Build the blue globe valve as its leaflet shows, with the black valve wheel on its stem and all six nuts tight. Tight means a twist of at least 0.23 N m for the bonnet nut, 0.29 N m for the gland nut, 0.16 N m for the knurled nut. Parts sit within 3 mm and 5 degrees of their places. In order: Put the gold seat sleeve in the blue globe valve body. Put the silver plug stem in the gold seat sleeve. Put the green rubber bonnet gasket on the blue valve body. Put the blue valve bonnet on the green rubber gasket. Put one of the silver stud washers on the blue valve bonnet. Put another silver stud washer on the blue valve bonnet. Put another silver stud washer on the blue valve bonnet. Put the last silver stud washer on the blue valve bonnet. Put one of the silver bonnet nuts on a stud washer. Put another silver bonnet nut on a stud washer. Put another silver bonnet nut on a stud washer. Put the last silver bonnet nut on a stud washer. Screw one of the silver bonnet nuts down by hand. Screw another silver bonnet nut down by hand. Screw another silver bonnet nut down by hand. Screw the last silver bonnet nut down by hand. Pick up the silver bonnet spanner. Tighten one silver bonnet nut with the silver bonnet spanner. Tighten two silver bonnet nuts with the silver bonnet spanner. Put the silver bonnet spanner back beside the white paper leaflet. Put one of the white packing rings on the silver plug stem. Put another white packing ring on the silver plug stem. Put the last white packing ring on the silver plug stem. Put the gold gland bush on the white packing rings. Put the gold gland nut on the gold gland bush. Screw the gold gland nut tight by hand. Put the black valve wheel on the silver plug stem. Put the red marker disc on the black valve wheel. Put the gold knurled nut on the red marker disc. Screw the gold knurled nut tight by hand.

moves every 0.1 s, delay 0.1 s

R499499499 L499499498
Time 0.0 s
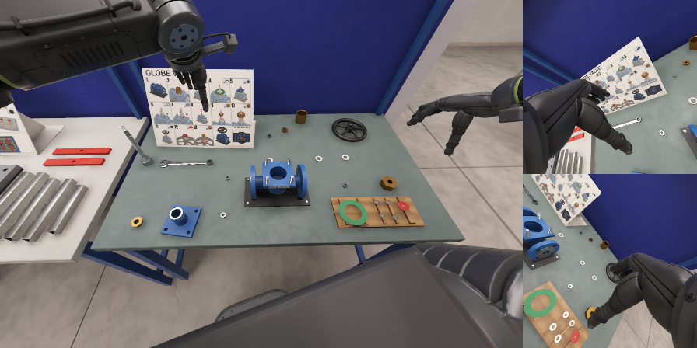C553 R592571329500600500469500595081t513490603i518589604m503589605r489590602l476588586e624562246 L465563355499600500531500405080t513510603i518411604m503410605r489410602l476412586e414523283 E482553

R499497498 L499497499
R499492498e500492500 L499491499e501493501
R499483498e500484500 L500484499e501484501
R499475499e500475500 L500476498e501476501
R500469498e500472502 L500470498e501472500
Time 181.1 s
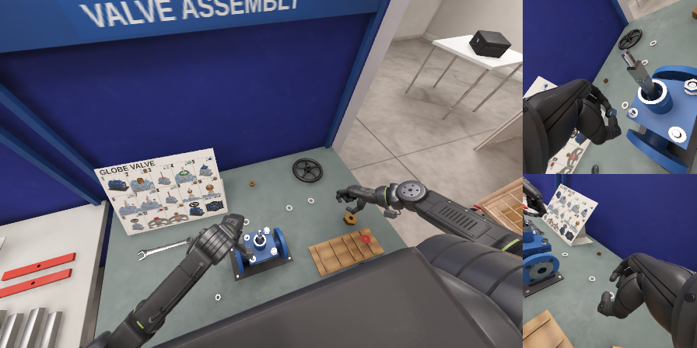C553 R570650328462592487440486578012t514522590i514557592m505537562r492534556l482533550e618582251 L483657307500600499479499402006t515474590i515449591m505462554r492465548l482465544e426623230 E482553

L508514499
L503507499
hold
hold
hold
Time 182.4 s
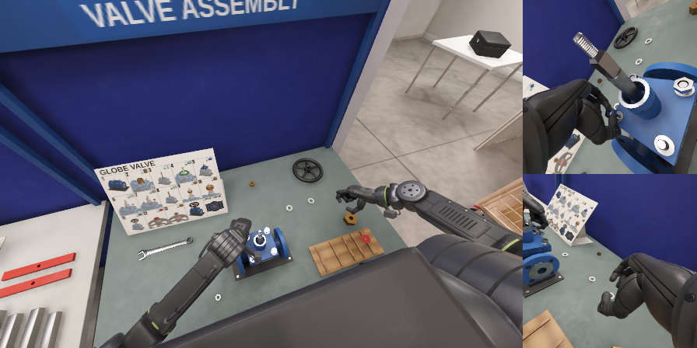C553 R570650328462592487440486578012t514522590i514557592m505537562r492534556l482533550e618582251 L487664307500600500478500402006t515474590i515449591m505462554r492465548l482465544e430624229 E482553

L499504499t500497500i501505498
L499504498
L499504498
L500504499
L500504499
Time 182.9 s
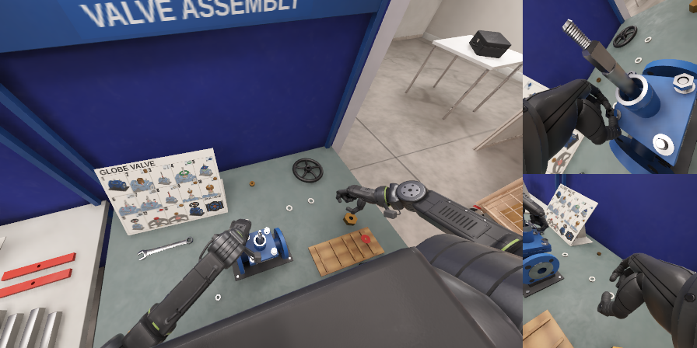C553 R570650328462592487440486578012t514522590i514557592m505537562r492534556l482533550e618582251 L487666307500600500478500402007t514475591i515449591m505462554r492465548l482465544e430624229 E482553

hold
hold
L499499499
hold
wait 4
L499500498500511500500
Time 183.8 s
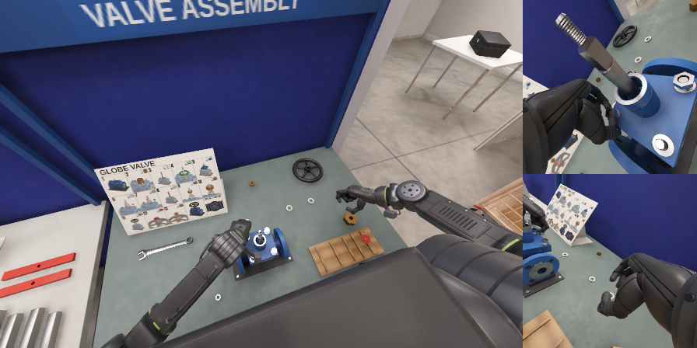C553 R570650328462592487440486578012t514522590i514557592m505537562r492534556l482533550e618582251 L487667307500600500478500402007t514475591i515449591m505462554r492465548l482465544e430624229 E482553

L500500499500524500500
L500500499500537500500
L500500499500545500500
L500499499500549499500
L500499499500550499500
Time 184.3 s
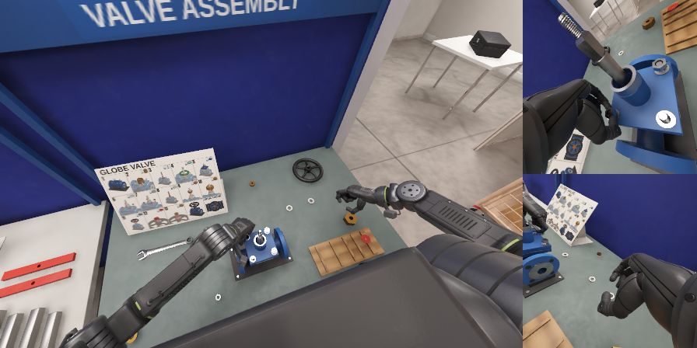C553 R571649328462592487440486578012t514522590i514557592m505537562r492534556l482533550e618582251 L488667307499600500438499422007t514475591i515449591m505462554r492465548l482465544e420620236 E482553

L499499500499545499500
L499499500499538499500t500497499i500503499
L499499499500525499500t500499500i500501500
Lt499501500i500499500
Lt499502500i500499500
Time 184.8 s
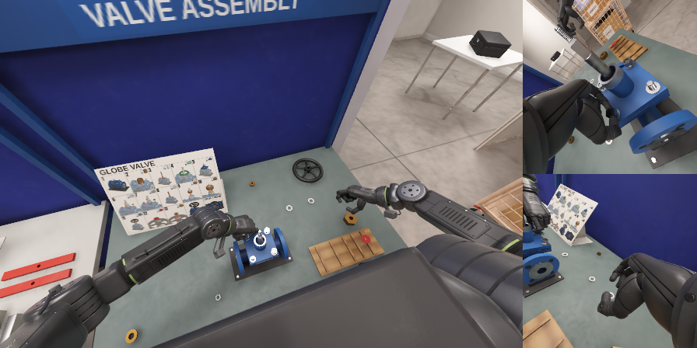C553 R571650327462592487440486578012t514522590i514557592m505537562r492534556l482533550e618582251 L488667307499600500405500468007t515475591i515449592m505462554r492465548l482465544e411609252 E482553

Lt499502500i500498500
Lt500503500i500498500
Lt500502500i500497500
Lt500501500
Li499498500m500501504r500500502l500501503
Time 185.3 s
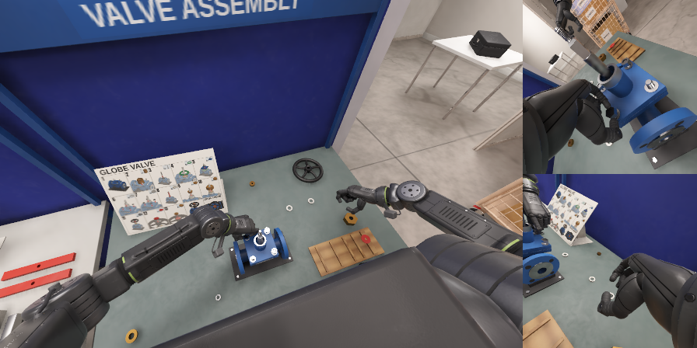C553 R571650327462592487440486578012t514522590i514557592m505537562r492534556l482533550e618582251 L488667307500600500405500469012t514479591i515445592m505462554r492465548l482465544e411608253 E482553

Lt500499500m500501506r500500503
Li500499500m500501506r500501503l500500503
Lm500500504r500500502l500500502
Lm500500503r500500502
Ll500500501
L499497499t500501500i499499500r500500502l500500501
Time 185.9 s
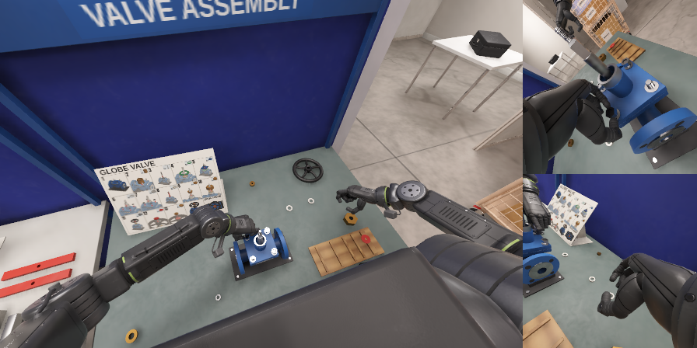C553 R571650327462592487440486578012t514522590i514557592m505537562r492534556l482533550e618582251 L488667307500600500405500469012t514478591i515443592m505463562r492465553l481466548e411608253 E482553

L494488497499499500500
L486477494499496499500i500499500
L471473488498489498500r500501501
L458477481497482497500
L454491470496477496500
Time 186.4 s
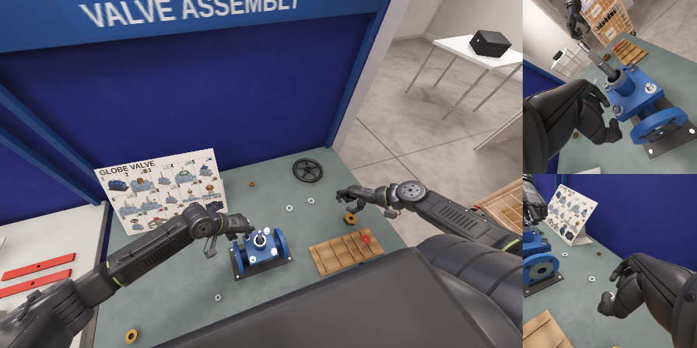C553 R570650327462592487440486578012t514522590i514557592m505537562r492534556l482533550e618582251 L481660305501600499408501462013t514479591i514442592m505463562r492466555l481466549e406606250 E482553

L458506459496475496500r500500501
L467520452496475496500l501501501
L475529449496475496500
L481535448496475496500
L484538449496475496500
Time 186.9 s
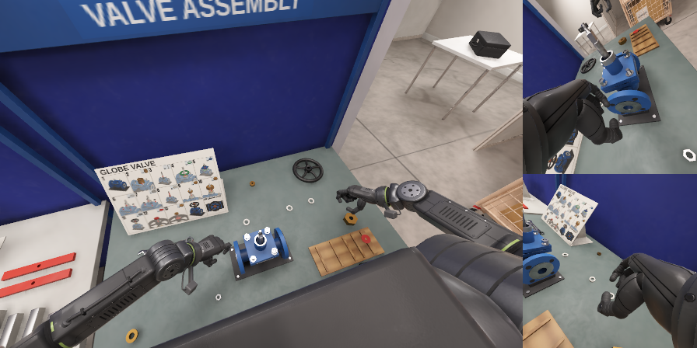C553 R571649328462592487440486578012t514522590i514557592m505537562r492534556l482533550e618582251 L466665287509599495428503430014t514479591i514442592m505463562r492466556l482467550e394604226 E482553

L486541451496475496500
L488543456496475496500
L490544463496477497500
L492544472497480497500
L495538482498485498500
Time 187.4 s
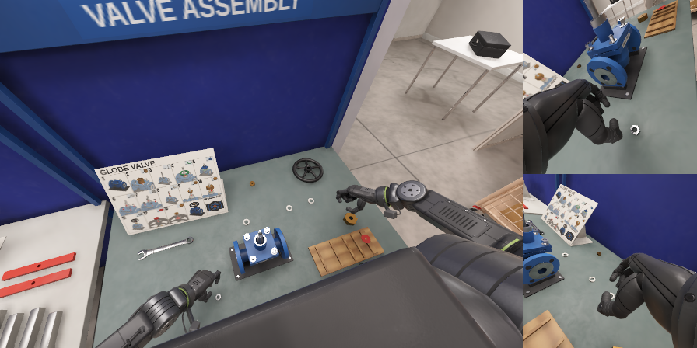C553 R571649328462592487440486578012t514522590i514557592m505537562r492534556l482533550e618582252 L461683269518598493459501409014t514479591i514442592m505463562r492466556l482467550e399607201 E482553

L497530490498490499500
L499519495499495500500
L499510498
hold
hold
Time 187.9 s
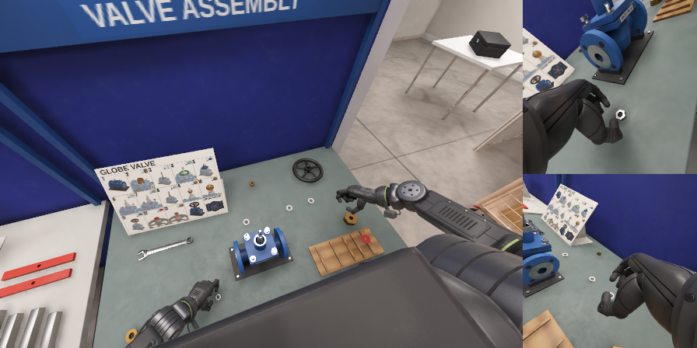C553 R571650328462592487440486578012t514522590i514557592m505537562r492534556l482533550e618582252 L460694265520598494470500405014t514479591i514442592m505463562r492466556l482467550e407610195 E482553

hold
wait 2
L503504500500494500500
L506509500500487500500
L506513500500483500500
L505514499501484500500
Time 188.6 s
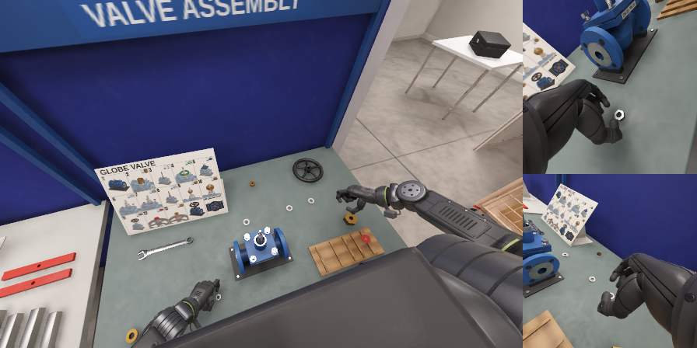C553 R571649328462592487440486578012t514522590i514557592m505537562r492534556l482533550e619582252 L461695265520598495476500403014t514479591i514442592m505463562r492466556l482467550e411612193 E482553

L503514499501489501500
L501513499
L499509499
L498505500500499500500
hold
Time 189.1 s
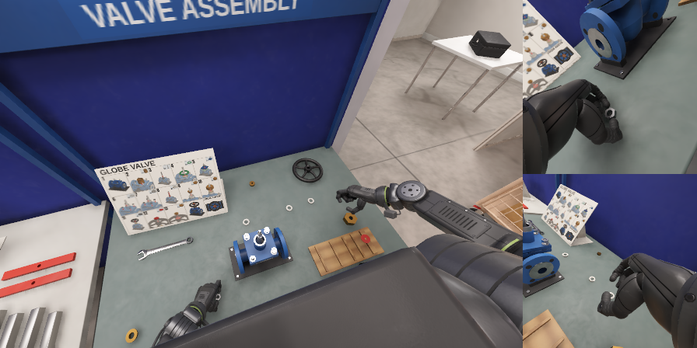C553 R571650328462592487440486578012t514522590i514557592m505537562r492534556l482533550e618582252 L462701266521598498491500400013t514479591i514442592m505463562r492466556l482467550e423616188 E482553

hold
hold
Lt500495500i500505500
hold
Li500505500
Li501504501
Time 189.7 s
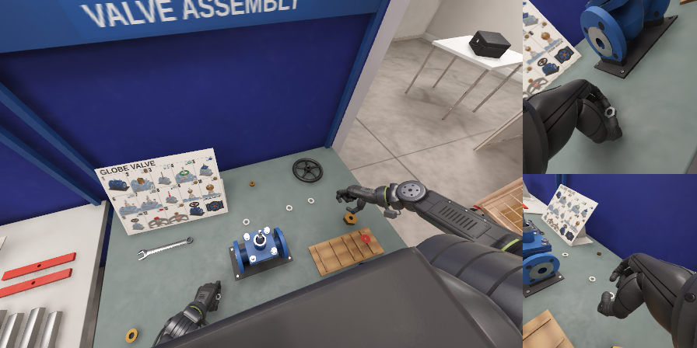C553 R571650328462592487440486578012t514522590i514557592m505537562r492534556l482533550e618582252 L462701266521598498491500400008t515476590i515447591m505463562r492466556l482467550e423616188 E482553

Lt500500501i500500501
Lt499501500i500501499r500500499
Lt499498499i500503498m500500497r500500497l500500498
L500501499
L500495499i501504499m500500497l501500498
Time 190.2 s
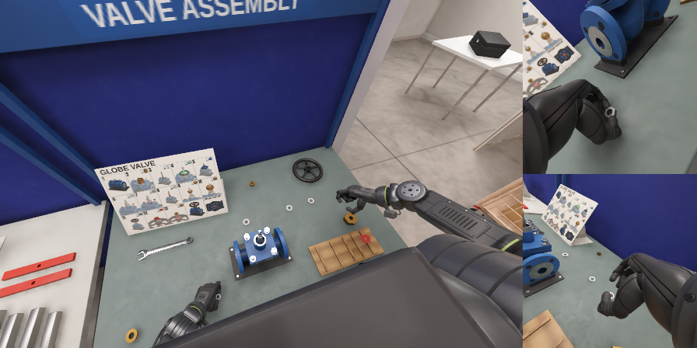C553 R571650328462592487440486578012t514522590i514557592m505537562r492534556l482533550e618582252 L462701266521598498491500400006t515475589i515448591m505463561r492466554l482467549e423616188 E482553

L499486500t500497500m500500497r500500498l501500498
L500471502r500500498
L501457504t501499500i500502500m500500497r500500498l500500498
L505449512m500500499r500499498l500499499
L510448524r500499499
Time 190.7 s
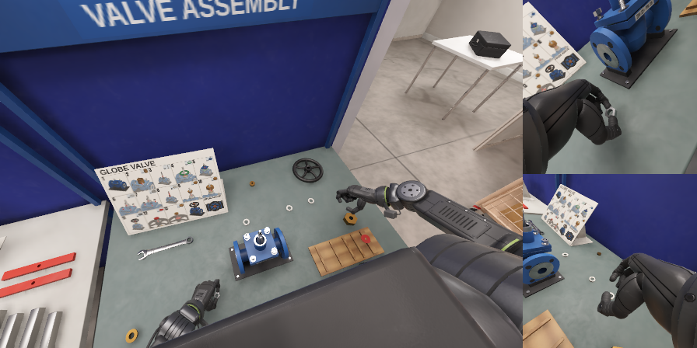C553 R571649328462592487440486578012t514522590i514557592m505537562r492534556l482533550e618582252 L463690267521598498491500400006t515475590i515449592m505463556r492466551l482467546e421614185 E482553

L515452535500499500500t500497499i500504498
L518455542500495500500e513517525
L519458545500491500500e526521528
L521459546500487499500i500503499e539523529
L528462541500484499500e553522527
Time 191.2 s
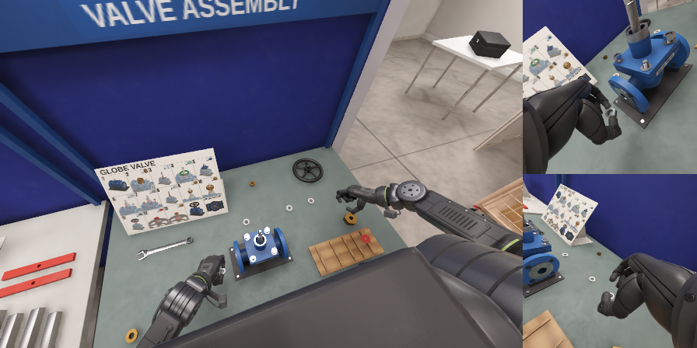C553 R571650328462592487440486578012t514522590i514557592m505537562r492534556l482533550e618582252 L470670283520598500498500400006t515475590i515449592m505463556r492465550l482466545e424618192 E482553

L536466533500482500500e555518527
L543476518500482500500e552512520
L544491501501483500500e548504504
L538504489501487500500
L528512486501491500500i501504498
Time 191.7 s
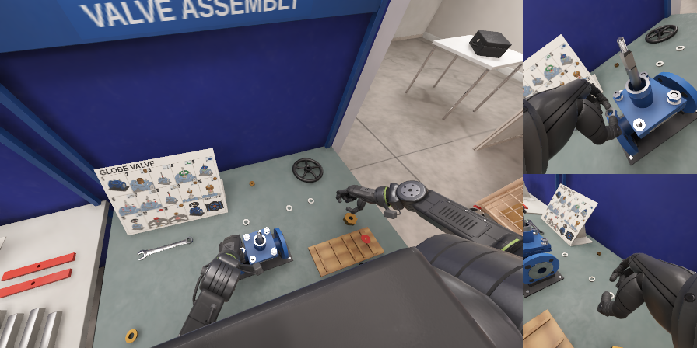C553 R570650327462592487440486578012t514522590i514557592m505537562r492534556l482533550e618582251 L486659292520598505524500403006t515475590i515449592m505463556r492465550l482466545e446625201 E482553

L517513489
L508510494500498500500i500503499
L503506497i500503499
Lm500500501
hold
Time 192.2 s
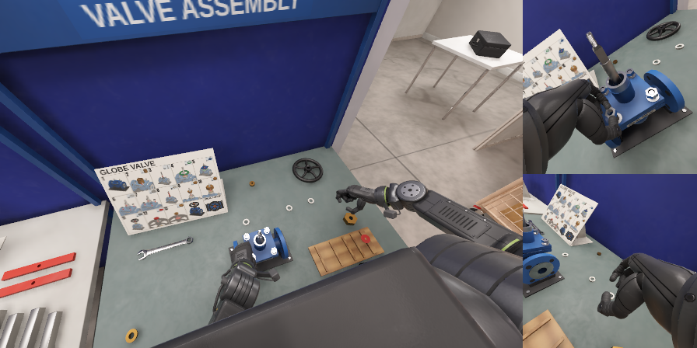C553 R570649328462592487440486578012t514522590i514557592m505537562r492534556l482533550e618582252 L493664290520598506530500405006t515475590i515449592m505463556r492465550l482466545e454624198 E482553

hold
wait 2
L499500500
L498502500
L498503500
L499504500e494502504
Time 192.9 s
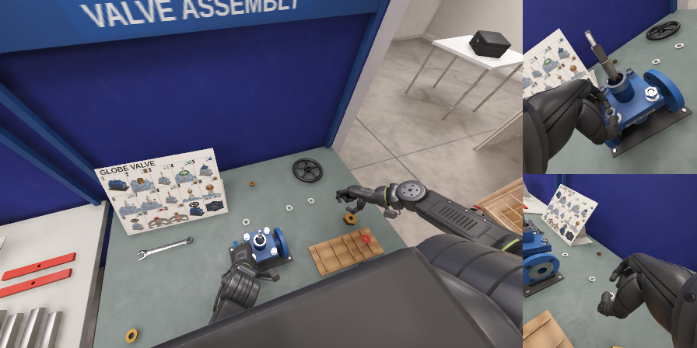C553 R570649328462592487440486578012t514522590i514557592m505537562r492534556l482533550e618582252 L493664290520598506530500405006t515475590i515449592m505463557r492465550l482466545e454624198 E482553

L499505500e490502506
L499505499e489502507
L499505499e491502505
L499504499
L499503499
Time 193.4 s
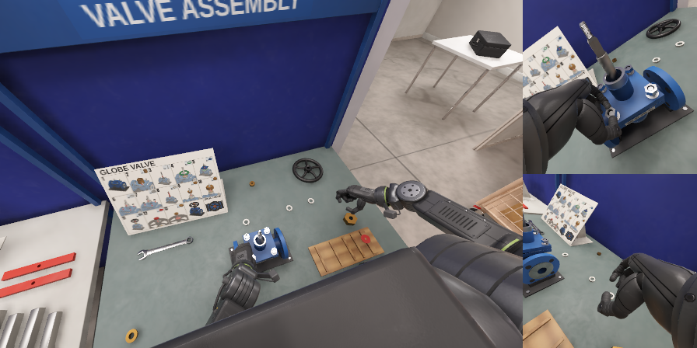C553 R570650328462592487440486578012t514522590i514557592m505537562r492534556l482533550e618582252 L493666290520598506530500405006t515475590i515449592m505463557r492465550l482466545e451624199 E482553

L499502500
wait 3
Lt500499500i500502500
Lt499500500i500501500
Lt500501500i500499500
Lt500502500i500498500
Lt500503500i500497500
Lt500503500i500497499
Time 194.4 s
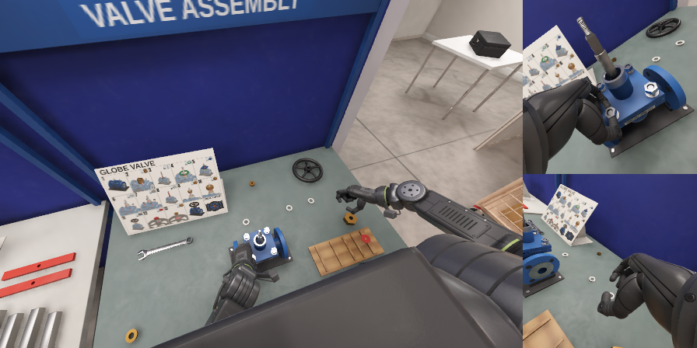C553 R570649328462592487440486578012t514522590i514557592m505537562r492534556l482533550e618582252 L493667290520598506530500405009t515477590i515447592m505463557r492465550l482466545e450625200 E482553

Li500497500r500500501
Lt499500500i500497500m500500503r500500502l500500501
Lt500499500m500500504
Lt500499500r500500502l500500501
Li499500500m500500502l500500501
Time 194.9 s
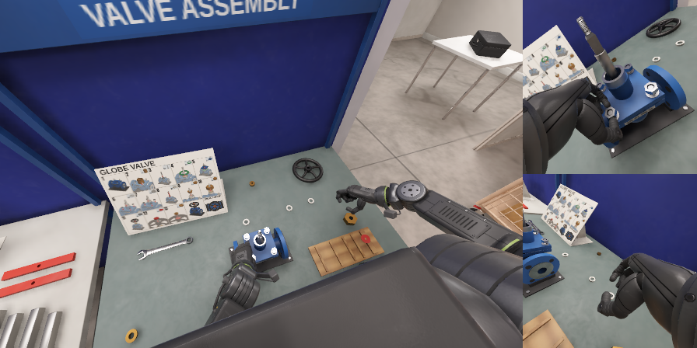C553 R570649328462592487440486578012t514522590i514557592m505537562r492534556l482533550e618582252 L493667290520598506530500405012t514478590i515443592m505463560r492465552l482466546e450625200 E482553

Lr500500502l500500501
Lm500500501l500500501
Ll500500501
L499495499r500500501l500500501
L499486499l500500501
L500478499r500501501
L500474499l501501502
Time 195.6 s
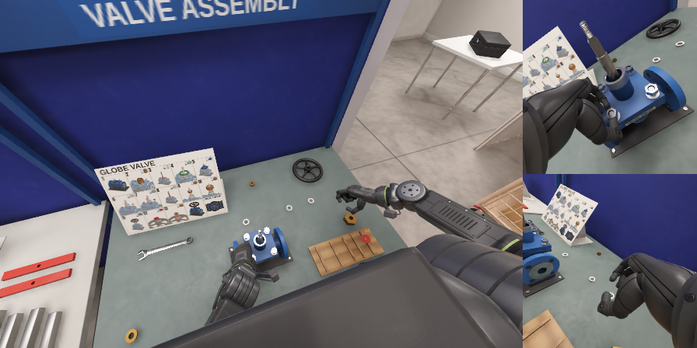C553 R570649328462592487440486578012t514522590i514557592m505537562r492534556l482533550e618582252 L492665290520598506530500405012t514478590i514443592m505463562r492465555l482466548e450624200 E482553

L500474499
L499476499
L499483500
L499490500
hold
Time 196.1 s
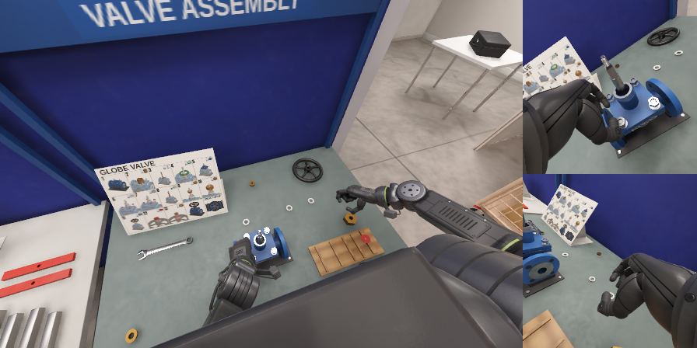C553 R570649328462592487440486578012t514522590i514557592m505537562r492534556l482533550e618582252 L493655290520598506530500405012t514478590i514443592m505463562r492466556l483467550e452624200 E482553

hold
hold
hold
Rt511505502i499507503m500500505r500499501
Rt530520500i500528507m499509527r499500514l500499505
Rt539535490i503548500m498545542r497522540l497507525 L499500499
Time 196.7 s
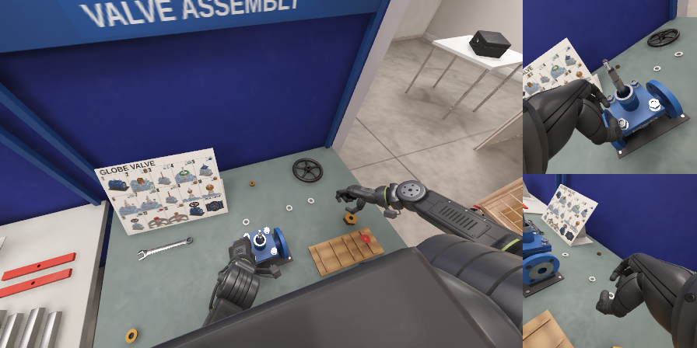C553 R570649328462592487440486578012t521525592i514562594m505536566r492533557l482532550e618582252 L493654290520598506530500405012t514478590i514443592m505463562r492466556l483467550e452624200 E482553

Rt529546478i506548490m499582523r494566538l489536537
Rt503547472i507533483m500580493r495581511l481564519
Rt494532478i506515488r496562485l487558498
Rt490516488i503504497m500509493r500520490l496530489
Rt494503499i499494506m500493506r500503498l500511492
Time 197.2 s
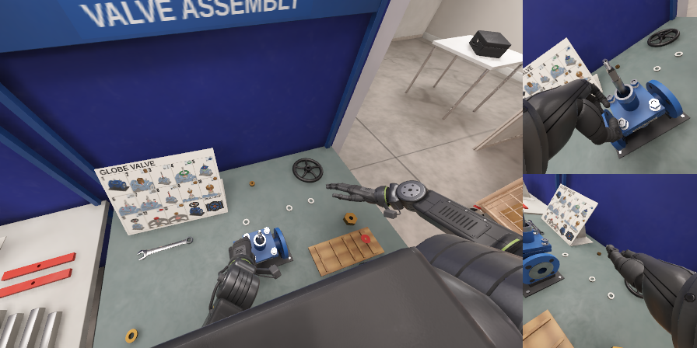C553 R570649328462592487440486578025t552584563i522619583m504626588r485615587l466594579e618582252 L493654290520598506530500405012t514478590i514443592m505463562r492466556l483467550e452624200 E482553

Rt496489508i493468521m499460517r501482511l501499501
Rt492476512i492442523m500426499r503441507l505468511
Rt483466507i496436512m501427471r505424477l513439496
Rt474463499i500453501m502457458r505445460l513443472
Rt481474496i501478497r502479465l504469467
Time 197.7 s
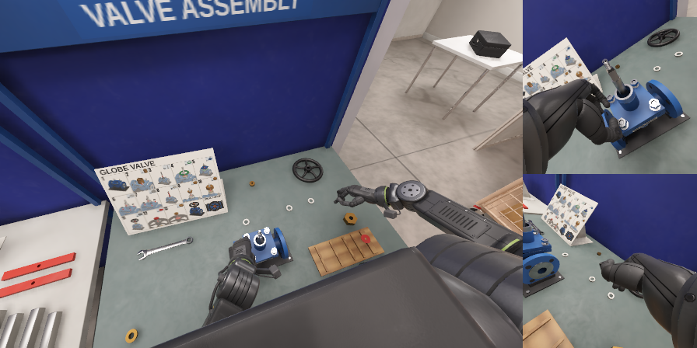C553 R570649328462592487440486578000t534558574i514554608m504542581r490542582l477549581e618582252 L493654290520598506530500405012t514478590i514443592m505463562r492466556l483467550e452624200 E482553

Rt490487496i500494498
Rt494497497i500498499r500499494
Rt497498498i500499500r500500496l501500496
Rt498498498i500499500 Lt511494502i500493503m500500505r500500501
Lt530480500i500472507m498491526r499500514l500501504
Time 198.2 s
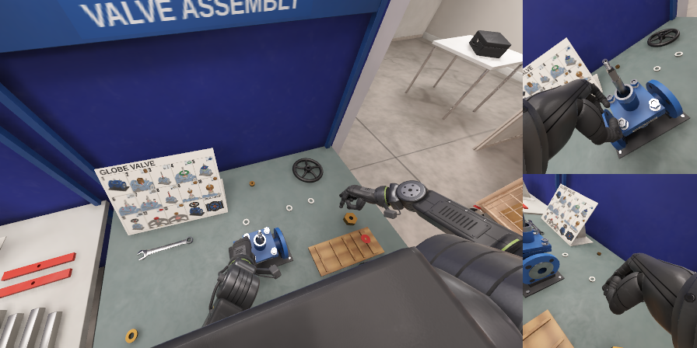C553 R570649328462592487440486578000t519538569i514541605m505537563r491533556l481532552e618582252 L493654290520598506530500405012t515478591i514443592m505464562r492466556l483467550e452624200 E482553

Rl500500499 Lt538465490i502453501m497455542r496477541l497495523
Lt529454478i505448486m498419523r494434538l490467536
Lt503453472i507466482m500420494r494418511l480438520
Lt493468478i507485488r497438485l485440498
Li504497497m501489493r500480490l497463486
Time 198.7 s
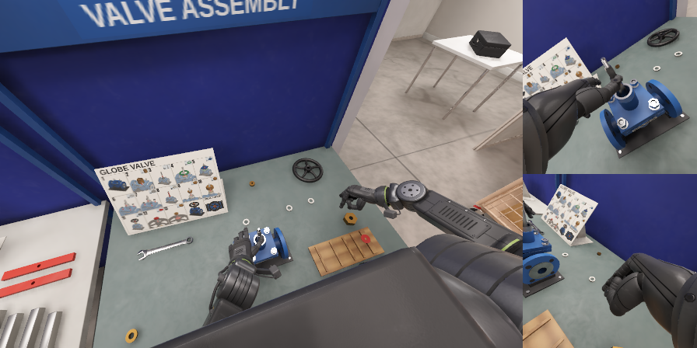C553 R570649328462592487440486578000t518537568i515540605m505537563r491533555l481532550e618582252 L493654289520598506530500405034t560428572i520382584m503380594r485395595l466421587e452624200 E482553

Lt491491494i499509509m500506505r501497498l500488491
Lt487503502i492533523m500538517r501518510l502503502
Lt481516506i492560523m500574500r503559507l506535514
Lt471527503i496565512m502575469r505577478l513561496
Lt467532495i500543501m503545461r505555460l513557470
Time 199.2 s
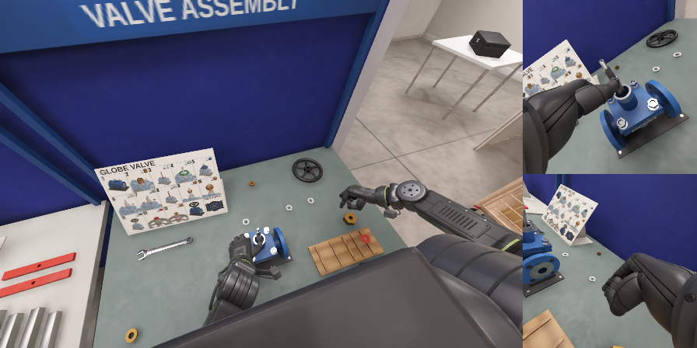C553 R570649328462592487440486578000t518537568i515540605m505537563r491533555l481532550e618582252 L493654290519598507529501404000t546434575i514427608m503436601r488428600l471423589e451624200 E482553

Li500517497r502521462l503531465
Lt488513495i500504499l504506478
Lt496503498i500504499m500501495l503500492
R497500499 L498501499501500500500t499501499m500500496
R486501497501497499500 L492508496506499503500t499501499i500502499l501500498
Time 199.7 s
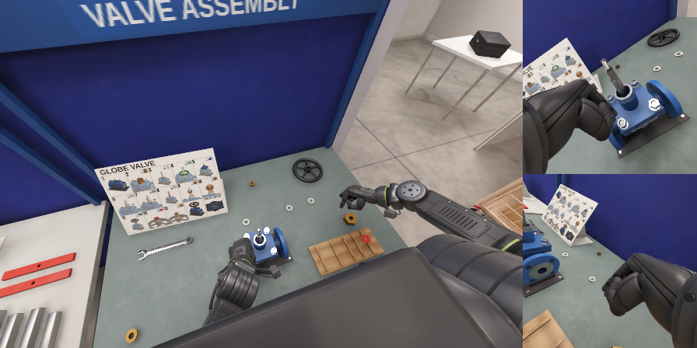C553 R570649328462592487440486578000t518537568i515540605m505537563r491533555l481532550e618582252 L493654290520598506530500405000t519462568i514458605m505464564r491466556l481468551e452624200 E482553

R472503494503494499500 L487516493512499506500
R457505491504490499500 L486520491514499508500e482494480
R446506489506488498500 L490519492513500507500
R441507488506486498500 L495514495509500504500
R439508487506486498500 L497509498
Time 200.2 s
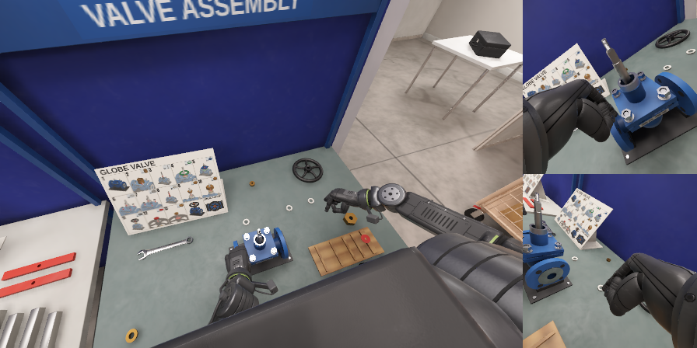C553 R555652325466593488430484570000t518537568i515540605m505537563r491533555l481532550e617583256 L488661288511597522530518406000t518463567i514459604m505463563r491467556l481468550e447623194 E482553

R439508487506486498500
R438508487506486498500
R438508487507486499500 L499500499
R438508487507486499500
R443509488506487499500
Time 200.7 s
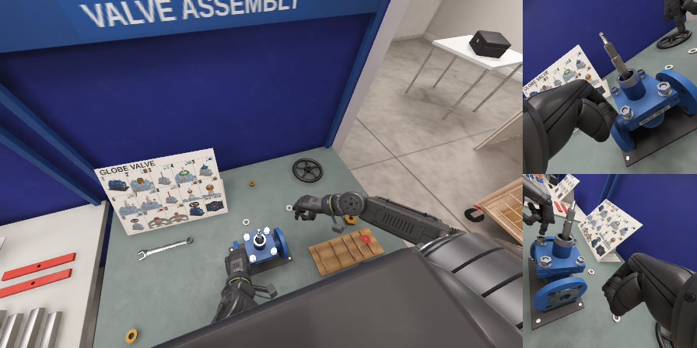C553 R529656319471595490417480551000t518537568i515540605m505537563r491533555l481532550e611592264 L488662288510596525530521407000t518463567i514459604m505463563r491467556l481468550e446622192 E482553

R450510490505488498500
R462512492504491499500
R474512494502494499500
R485509496
R492505498
